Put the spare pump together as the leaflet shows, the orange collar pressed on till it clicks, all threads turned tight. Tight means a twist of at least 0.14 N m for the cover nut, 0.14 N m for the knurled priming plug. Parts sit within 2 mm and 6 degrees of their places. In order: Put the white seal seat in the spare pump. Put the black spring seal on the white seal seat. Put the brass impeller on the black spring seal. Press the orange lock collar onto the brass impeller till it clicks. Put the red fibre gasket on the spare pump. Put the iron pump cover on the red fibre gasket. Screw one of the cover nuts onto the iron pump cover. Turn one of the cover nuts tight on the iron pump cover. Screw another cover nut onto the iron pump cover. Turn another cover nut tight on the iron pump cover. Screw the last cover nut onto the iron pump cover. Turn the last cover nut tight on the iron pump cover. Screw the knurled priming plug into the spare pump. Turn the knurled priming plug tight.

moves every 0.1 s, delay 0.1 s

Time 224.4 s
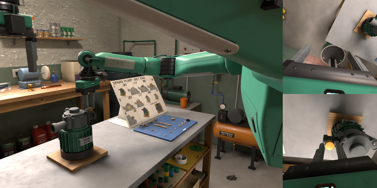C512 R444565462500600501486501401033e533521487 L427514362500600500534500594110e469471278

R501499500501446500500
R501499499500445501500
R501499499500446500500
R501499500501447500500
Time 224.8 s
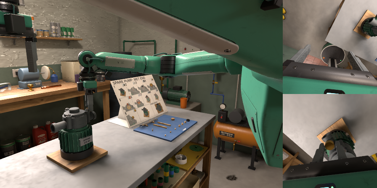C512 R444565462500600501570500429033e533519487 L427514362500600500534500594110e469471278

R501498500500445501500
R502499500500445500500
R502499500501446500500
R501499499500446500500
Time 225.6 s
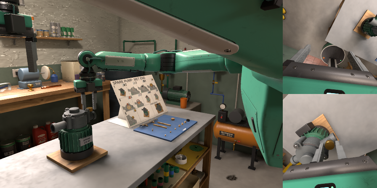C512 R444565462500600501573499568033e533515488 L427514362500600500534500594110e469471278

R501499499500446500500
R501499500500446500500
R501499500500449500500
R502499500500469500500
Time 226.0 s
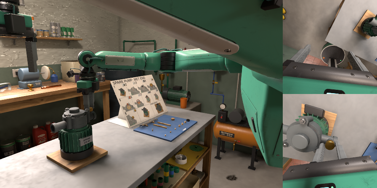C512 R444565462500600500502500600033e533514488 L427514362500600500534500594110e469471278

R502499499500489500486
R501499499501500500500
R501499500500507500500
R501499500500524500500
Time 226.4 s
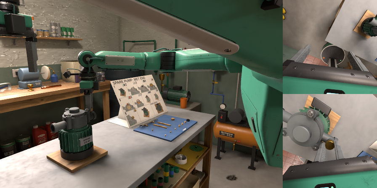C512 R444565462500600500497500600025e533514488 L428514362500600500534500594110e469471278

R501499500500541500500
R501499500500550500500
R501499500499553500490
R501499500499554501500
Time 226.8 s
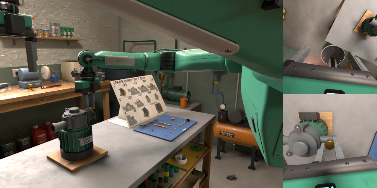C512 R444565462501600501562499579025e533515488 L427514362500600500534500594110e469471278

R501499500500555501500
R501499500499554500500
R501499500499554501500e498508497
R502499500500555501500
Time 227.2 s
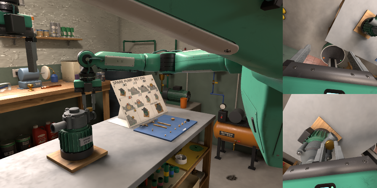C512 R444565461501600501600499498025e533517487 L427514362500600500534500594110e469471278

R502499500500555501500
R502499500500554501500
R502499500500553501500
R502499500499554500500
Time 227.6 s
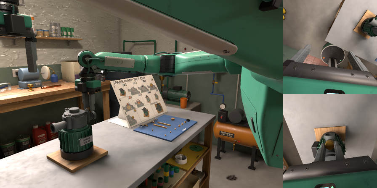C512 R443565462500600501574500432025e533518487 L427514362500600500534500594110e469471278

R502499500499554500500
R502499500500555500500
R502499500500555500500
R502499500500555500500
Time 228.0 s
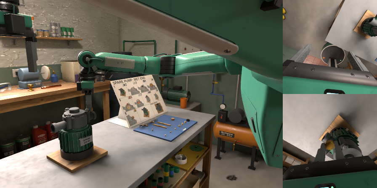C512 R443565462500600501491501400025e533520487 L427514362500600500534500594110e469471278

R502499500499555500500
R502499500499555500500
R502499500499554500500
R502499500499555500500e497510494
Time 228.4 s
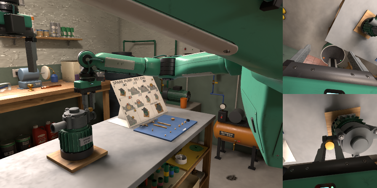C512 R443565462500600502427501432025e533522486 L427514362500600500534500594110e469471278

R502499499498554500500
R502499499498554500500
R502499499499554501500
R502499499499554501500
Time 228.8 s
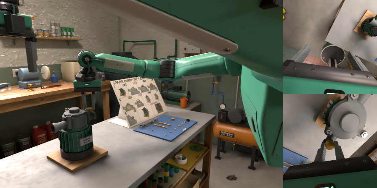C512 R444565462501600501400501507025e532526485 L427515362500600500534500594110e469471278

R502499499499554501500
R502499499500554501500
R502499499500551500500
R501499499500531500500
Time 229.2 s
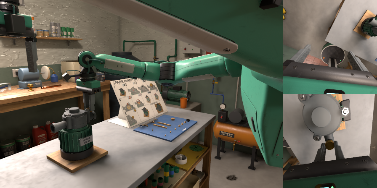C512 R444565462500600501440500580025e532529484 L427514362500600500534500594110e469471278

R501499499500511501500
hold
R501499500500500500500
hold
hold
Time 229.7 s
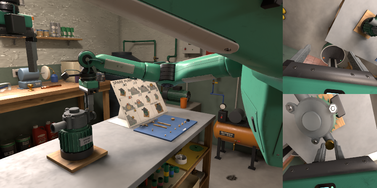C512 R444565462500600501444500583025e532529483 L427514362500600500534500594110e469471278

R501499499500498500510
R501499499500493500508
R501499500500478500500
R502498500500463501500
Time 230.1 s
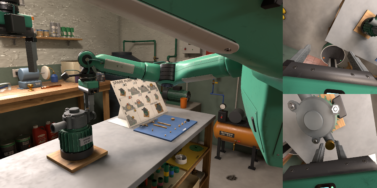C512 R444565462500600500426500567033e532528484 L427514362500600500534500594110e469471278

R502498500501454501500
R501499500501451500500
R501499499500450500500
R501499499500450500500
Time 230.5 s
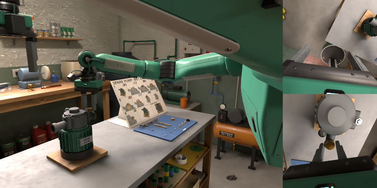C512 R444565462500600501400500508033e533525485 L427514362500600500534500594110e469471278

R501499500501451500500
R501499500501450501500
R501498500500450501500
R502499499500450500500
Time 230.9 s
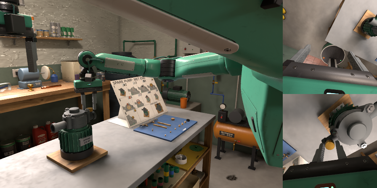C512 R444565462500600501422500438033e533523486 L427514362500600500534500594110e469471278

R502499499500450500500
R501499500500454500500
R501498500500471500500
R501499500500490501486
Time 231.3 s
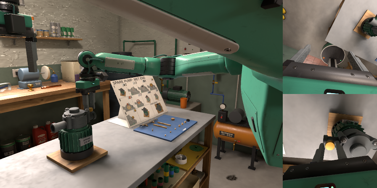C512 R444565462500600500473501404033e533521486 L427514362500600500534500594110e469471278

R501499500500500501500
R501499500500507500500
R501499500500524500500
R501499500500541500500
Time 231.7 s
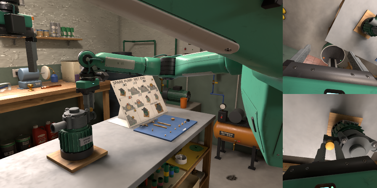C512 R444565462500600501458500409025e533521486 L427514362500600500534500594110e469471278

R501499500500550500490
R501499500499553500500
R501499500499554500500e496509494
R502499500499554500500
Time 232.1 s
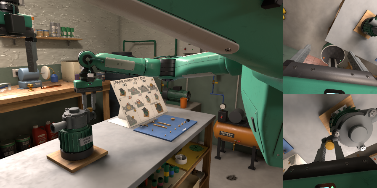C512 R444565462500600501406500465025e533524485 L427514362500600500534500594110e469471278

R502499500499549500500
R502499500499543500500
R502499500500535500500
R502499500500528500500
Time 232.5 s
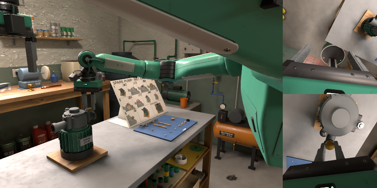C512 R444565462500600501404500528025e533526485 L427514362500600500534500594110e469471278

R502499500500521500500
R502499500500515500500
R502499500500509500500
hold
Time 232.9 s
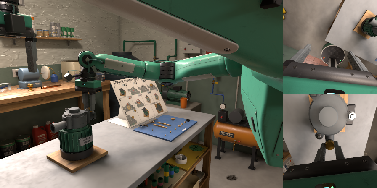C512 R444565462500600501413500550025e532527484 L427514362500600500534500594110e469471278

hold
R502499500500500500510
R502499500500500500508
R501498500
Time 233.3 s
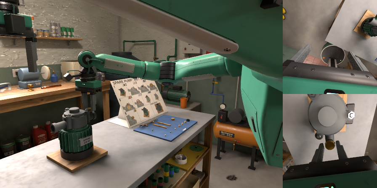C512 R444565462500600501414500550033e533527484 L427514362500600500534500594110e469471278

R501492500
R501483499
R502471499
R504463498500500500540e495480500
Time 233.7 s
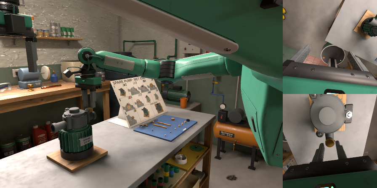C512 R444558462500600501414500550033e532524484 L427514362500600500534500594110e469471278

R512460493500500500540e501468508
R521464486500500500540e508463514
R527470482500500500540e512467515
R529480480499500500535e512474513
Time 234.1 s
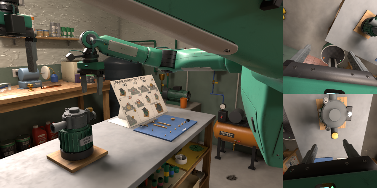C512 R451543456500600501414499551097e535510490 L428514362500600500534500594110e469471278

R524488484e509480510
R516493490e506488505
R508496494500500499500
R503498498
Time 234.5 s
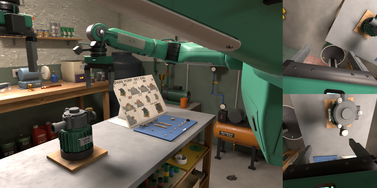C512 R458539452500600501414499551110e539504493 L428514362500600500534500594110e469471278

hold
hold
hold
hold
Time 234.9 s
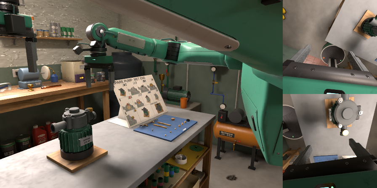C512 R458539452500600501414500551110e539504493 L427514362500600500534500594110e469471278

hold
hold
hold
hold
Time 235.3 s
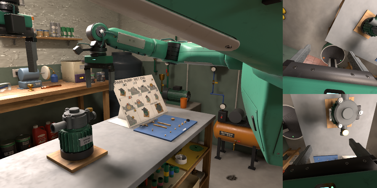C512 R458539452500600501414500551110e539504493 L427514362500600500534500594110e469471278

hold
hold
hold
hold
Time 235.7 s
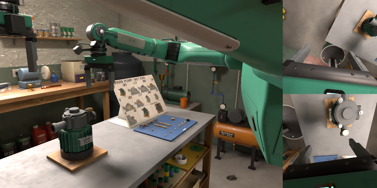C512 R458539452500600501414500551110e539504493 L427514362500600500534500594110e469471278

done
